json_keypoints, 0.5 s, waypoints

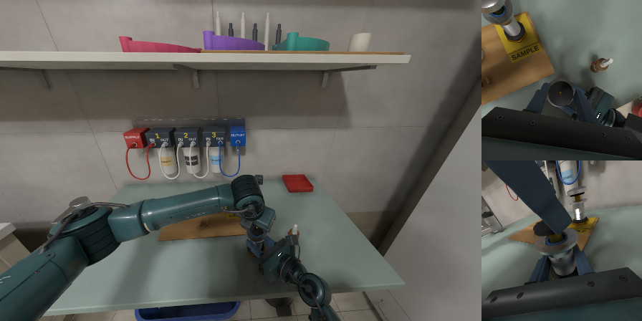R 475 -99 41, 84 51 -18, 52 -86 0, 40. L 471 -102 115, 36 -23 -90, -62 -78 -4, 48. Base. Camera 120 -10 521, 89 -10 -45, -11 -99 0
{"right": {"points": [374.6, -160.2, 62.9, 459.9, -73.3, 41.5, 491.0, -124.5, 41.2]}, "left": {"points": [428.6, -74.2, 223.7, 450.1, -129.1, 113.7, 492.6, -75.5, 116.5]}, "base": [0.0, 0.0, 0.000]}

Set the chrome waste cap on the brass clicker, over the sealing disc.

{"right": {"points": [374.9, -160.6, 62.2, 462.8, -78.0, 40.4, 488.7, -120.8, 39.9]}, "left": {"points": [432.5, -70.6, 243.9, 450.3, -130.1, 133.7, 500.1, -67.3, 137.0]}, "base": [-0.6, -0.2, 0.000]}
